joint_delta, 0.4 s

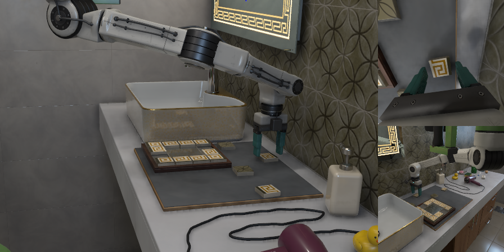R joints 32 82 -110 58 -86 69 -74, 919 1 841, -1 0 -100, 98 19 -1, 70. Torso joints 449. Base. Camera 422 -1474 1349, 16 95 -27, 99 -15 3

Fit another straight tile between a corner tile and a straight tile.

R502491496500492483501460 B500500500
